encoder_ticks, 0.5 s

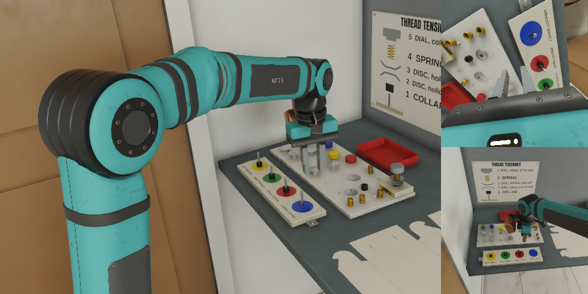R joints -34 7 100 0 73 -47, 607 367 79, 0 0 -100, -99 16 0, 26. Camera 163 -444 600, 24 87 -43, 94 -32 -14
1662,2129,3187,2049,2876,1511,26

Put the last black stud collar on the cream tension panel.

1751,2198,3121,2046,2871,1423,26
